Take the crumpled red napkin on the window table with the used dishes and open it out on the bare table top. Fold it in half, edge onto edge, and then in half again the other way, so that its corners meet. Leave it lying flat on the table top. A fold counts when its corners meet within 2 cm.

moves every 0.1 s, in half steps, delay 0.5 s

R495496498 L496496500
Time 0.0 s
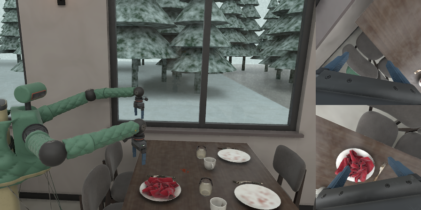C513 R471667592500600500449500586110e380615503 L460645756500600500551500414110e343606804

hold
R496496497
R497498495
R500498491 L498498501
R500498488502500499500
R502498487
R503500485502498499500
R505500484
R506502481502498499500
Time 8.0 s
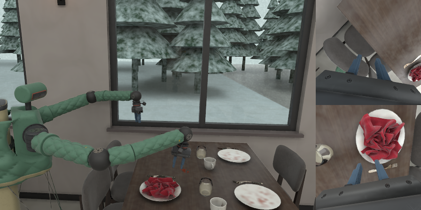C513 R529678589483599501401483500028e421640541 L460652730510599488554484417041e346612803

R495504496500492496500 L497524399484496488500e531536469
R496506497500492496500 L497524399484496488500e530534467
R498506496502494495500 L497528395484496488500e535536460
R497508495502494495500 L499528398484496488500e533542461
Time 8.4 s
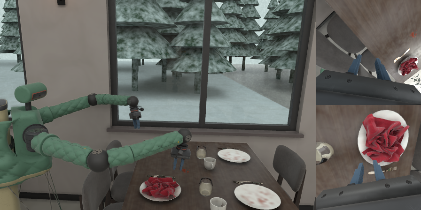C513 R529680588485599501401486493028e420641539 L460659707519596477554471421041e350617799

R497508495501492497500 L500526400484498488500e537542455
R495508496501492497500 L502528401484498488500e536544453
R498508496500492496500 L506530399484496488500e537548448
R498510496500492496500 L510532401484496488500e536550446
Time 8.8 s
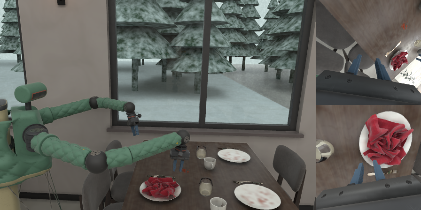C513 R529682587489599500401489488028e419641537 L459665685528590467554457427041e356623793

R496512497500492496500 L513536404484498488500e536548441
R495514496502494495500 L519538403483498486500e536554437
R497516495502494495500 L522540403484498488500e534560433
R498516496500494496500 L525538409484498488500e533556432
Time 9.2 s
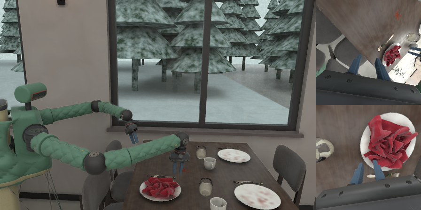C513 R529685586492600500402492482028e417642535 L460672663536584458551445434041e362630785

R497518499500492496500 L525544409484498488500
R497514499500492496500 L528540414486498487500
R496512497500494496500 L524540416486498487500e525560425
R496510497500496496500e507504508 L520530432488498491500
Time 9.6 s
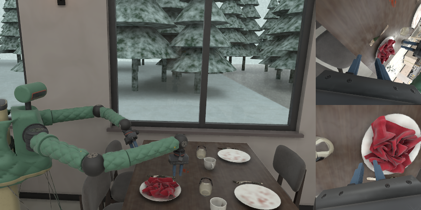C513 R529689585495600500403495477028e416643533 L465680642543575450547434442041e368638773

R496506497e508500510 L514518456492498493500
R497500499 L505508479
L498500496
hold
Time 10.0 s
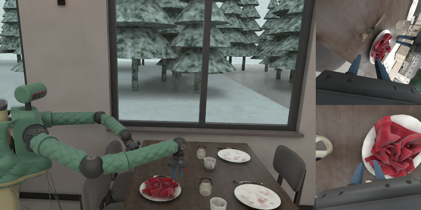C513 R529693584498600500404498472028e414645531 L471691622549565442542424450041e374650759

hold
hold
hold
L496496502
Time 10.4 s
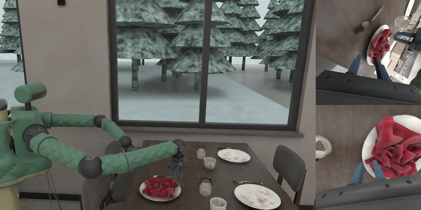C513 R529695584499600500404499471028e414644530 L473693616552562441540421453041e375653755

L495494503
hold
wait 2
R497494495501506502510
R498492488503514505500
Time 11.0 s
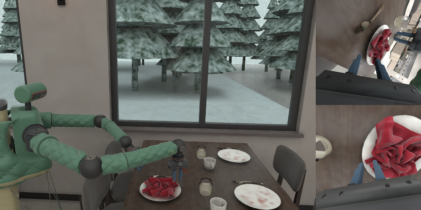C513 R529695584499600500404499471028e414644531 L473693616552562441540421453041e375653755

R497488479505524509500
R497488474506530511500
R498488471508534510500
R499488473508534510500
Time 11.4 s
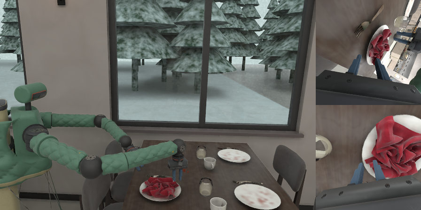C513 R529695584499600500404499472028e414644531 L472693616552562441540421453041e375653755

R498486471506534511500
R496488472506532511500
R495490471507534512500
R496494468505534513500
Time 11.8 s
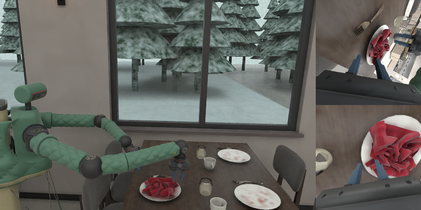C513 R529693578492600506401493493038e414644531 L472693616552562441540421453041e375653755

R496498468503534514500
R496502468501532515500
R495506466501532515500
R495506466501532515500e522504527
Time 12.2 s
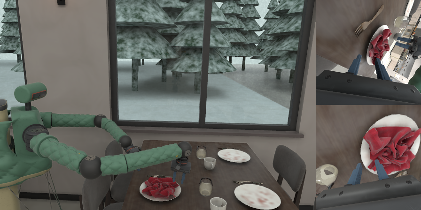C513 R529692572486598513403484517038e414644530 L472693616552562441540421453041e375653755

R494506464502532517500e520502528
R495506466501532515500
R495508466501532515500
R494506469501530515500
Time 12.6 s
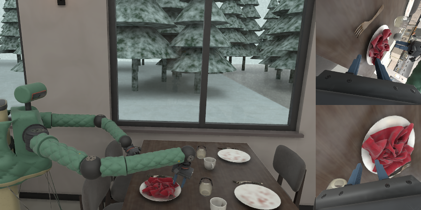C513 R529693565479596520412473540038e414645531 L472693616552562441540421453041e375653755

R495504478500522512500
R496500484500516509500
hold
hold
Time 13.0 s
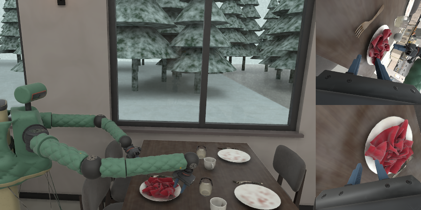C513 R528695557474593527429462559038e415645532 L472693616552562441540421453041e375653755

hold
R496496500
R496498500499500498500
R493502504495496496500
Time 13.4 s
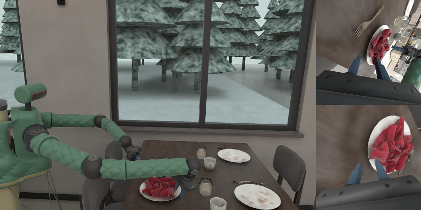C513 R528697553471590531440457567038e416646533 L472693616552562441540421453041e375653755

R489506509493490492500
R484512513489484488500
R484516513488480486500
R488520511490484490500
R490522508493490492500
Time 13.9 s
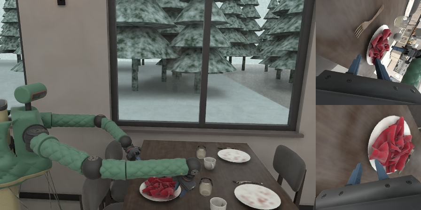C513 R528697553472591531439458567038e415646532 L472693616552562441540421453041e375653755

R495524503
R496522500
R496520502
R496518502
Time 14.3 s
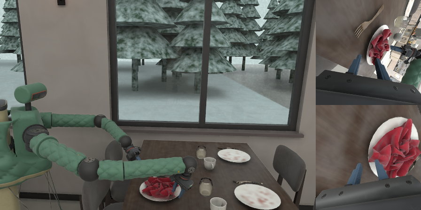C513 R525701556476595520428469562038e412647528 L472693616552562441540421453041e375653755

R496508502
hold
hold
hold
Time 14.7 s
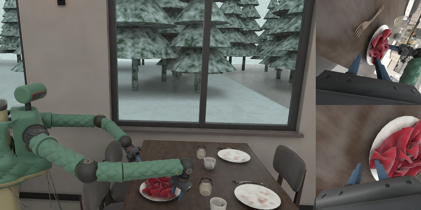C513 R525707556478596517425472561038e411648527 L472693616552562441540421453041e375653755

R497498499499500498493
hold
R497496499500500500486
R497494499
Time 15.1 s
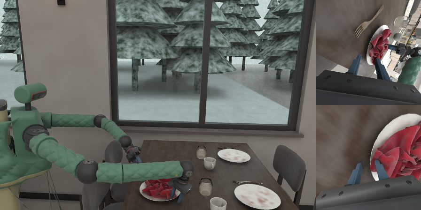C513 R525709556478596518426472561038e411648527 L472693616552562441540421453041e375653755

R497494499499500498492
hold
R497494499499500498491
R497494499
R497492499500500500495
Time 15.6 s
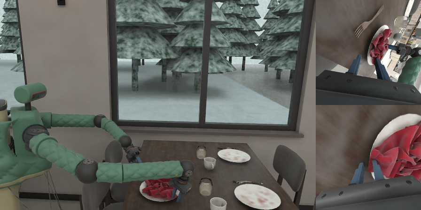C513 R525708556477596518426471560025e411648527 L472693616552562441540421453041e375653755

R497492499
R498490501
hold
hold
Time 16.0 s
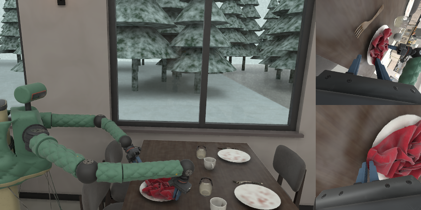C513 R525707556478596517425472560008e411648527 L472693616552562441540421453041e375653755

hold
hold
R494480506498500496500 L493490508503504494500
R492462511495500496500 L486480517507508487500
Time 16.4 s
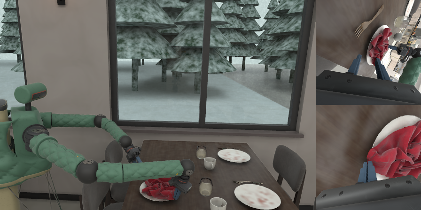C513 R525706556478596518426472560002e411648527 L472693616552562441540421453041e375653755

R490442515494500494500e506484506 L479470528511514483500
R488430520493500492500 L474466532514518476500
R486424524493500492500 L476466536518518474500
R485426527493500492500 L479468532520518473500
R485430531496500493500 L486470528518516474500e494468519
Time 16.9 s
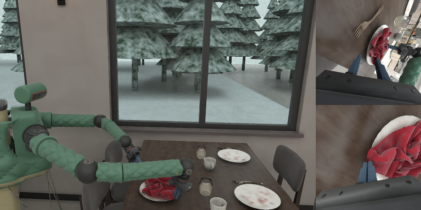C513 R525704557479596517425473561002e410647526 L472692617552561441537421451041e374652757

R484432536497500495500 L491472525520514473500e495466512
R483432544495498496500 L493474524521514472500e496466509
R481434545495498496500 L494478522520514475500e497468504
R482432546497500495500 L496474523520514473500e495466507
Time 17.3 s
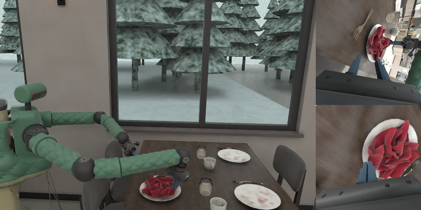C513 R522690561484598512424480562002e407643523 L467686624556558441516422439041e371645766

R479434546498500496500 L495476523521514472500
R480432547498500496500 L495474523521512472500
R480432547495500496500 L495474521522512474500
R481434545495500496500 L495474521520514475500
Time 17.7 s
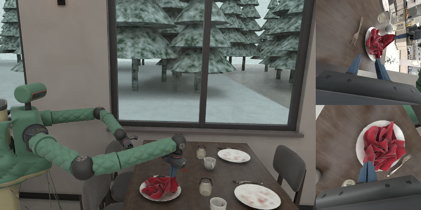C513 R520676569488599508423486562002e407639523 L466680629560555443494431428041e369636771

R481432545498500496500 L496474523521514472500e492466507
R481434545498500496500 L495476523521514472500e492470507
R480432547497500495500 L495476521521514472500e495476503
R481434545495500496500 L496474523520512473500
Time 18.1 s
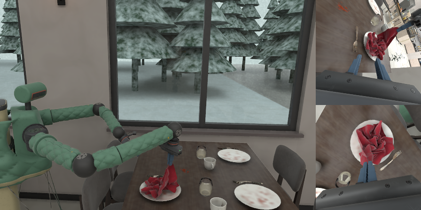C513 R516662579492599506423490562002e409637524 L466676634566551444474446420041e367630774

R481436545495500496500 L496476523520512475500
R481434545e523478533 L495476521520514475500
R481438540498500496500e518474529 L494476519519512476500
R484450534498500496500e517476527 L495480516514508481500
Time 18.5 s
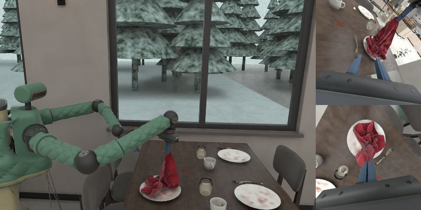C513 R513648589495600504422494563002e411634528 L465671639570546445456467417041e365623778

R489466522498500496500e514482522 L495488512511506487500
R494482510e510488515 L498492505505504493500
hold
L497498499
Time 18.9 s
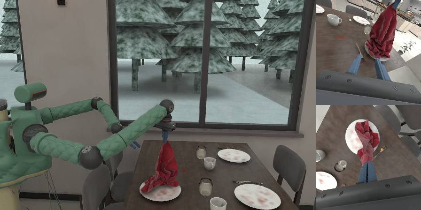C513 R509635598498600501422497563002e415629533 L465666644573540444443490418041e362618782

hold
R496494502
hold
R496494502 L496496502
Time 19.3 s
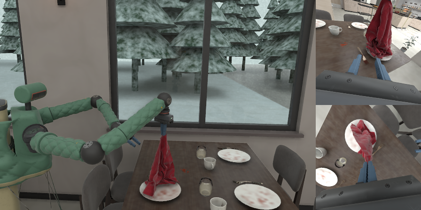C513 R508629602499600500422500563002e415626534 L465664646574537444440500420041e361617783

hold
hold
hold
hold
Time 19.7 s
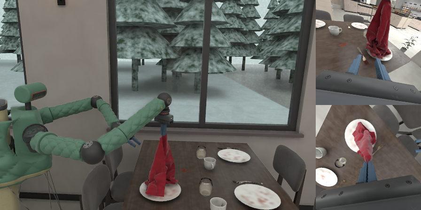C513 R508629602499600500422500563002e415626534 L465664646574537444440500420041e361617783

hold
hold
hold
hold
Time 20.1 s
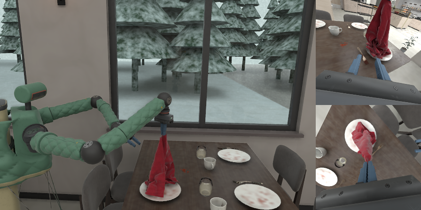C513 R508629602499600500422500563002e415626534 L465664646574537444440500420041e361617783

hold
hold
R497476504500492500500e509484516 L497496504
R498456505500482500500e509466520 L499494510
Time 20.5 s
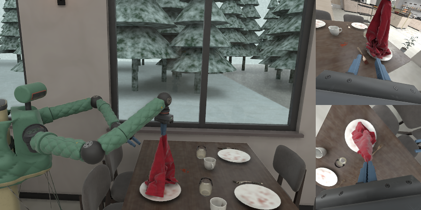C513 R508629602499600500422500563002e415626534 L465664646574537444440500420041e361617783

R499434507500472500500e507442526 L498494517500498500500
R499422507500466500500e504432528 L497492520
R499414507499464498500e501426531 L497492520500498500500
R499416507499464498500e500424534 L498492522
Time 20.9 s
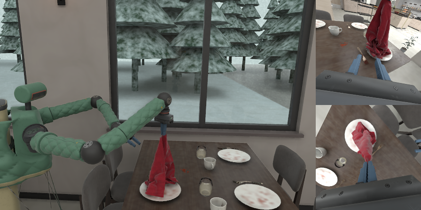C513 R508629602499600500422499562002e415625535 L465664646574537444440500420041e361617783

R501414506500462500500e498424538 L498494522502498499500
R501414506500462500500e498424542 L499494519
R500414509500462500500e496424546 L499496519500498500500
R500414509502462499500e495424549 L498494522
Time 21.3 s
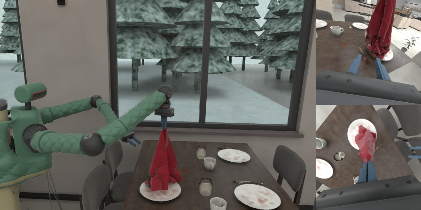C513 R509615604499600500410499544002e415611538 L465664649574537445441500420041e359616786

R500414509501462497500e494424551 L498492522500496500500
R500416509499464498500e495428557 L498492522
R502422512499462498500e499434564 L499492519
R502436517500464500500e502446565 L501494518500498500500
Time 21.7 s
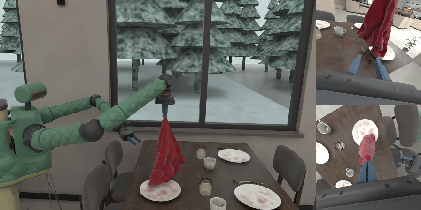C513 R510598605499600500401499517002e413594545 L466663653575538446442500419041e357615788

R503446521500464500500e506456565 L503496514
R505458525499464498500e511468562 L503494514
R506470531499466498500e518480561 L505494513499498498500
R506478536500466500500e520488562 L504492511
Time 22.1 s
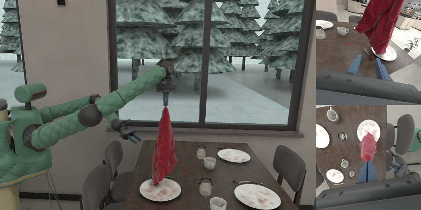C513 R511580607499600500401499489002e409578554 L466662658576538447443500418041e355614791

R508486539500466500500e522494561 L506494511500498500500
R508490539500466500500e525500557 L508492510
R507492542500466500500e526502559 L507492508
R507492542500468500500e525504562 L508494510
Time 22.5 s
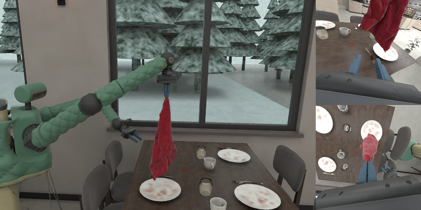C513 R512570612500600500407499462002e409569564 L467662661577538448444500417041e355614792

R507492542502468499500e524504564 L508494510500498500500
R507492542502466499500e524504564 L506492511
R507490542499466498500e523504567 L505492509
R506490540499466498500e524504569 L508494510500498500500
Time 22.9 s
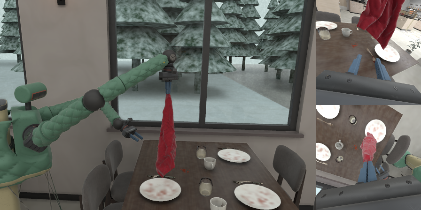C513 R515568620499600500420499440002e411567572 L469661663577537449445500416041e354613792

R507492542500466500500e522506573 L508494510
R507494537500468500500e522506573 L507494508
R505494534500474500500e519508567 L504494507
R501494522500482500500e516510555 L501496506
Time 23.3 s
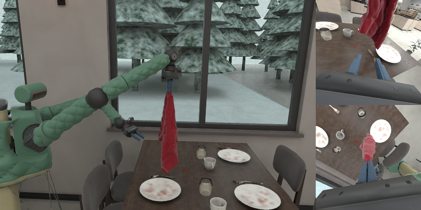C513 R518567629499600500438500422002e414566581 L472660665578538450446500416041e354612792

R498494513502490499500e514510542
L497496499
hold
hold
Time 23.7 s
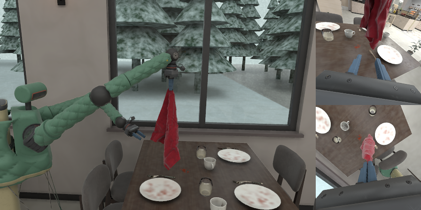C513 R520566637499600500456499410002e415565589 L474659667578538450446500416041e354611792

hold
hold
hold
hold
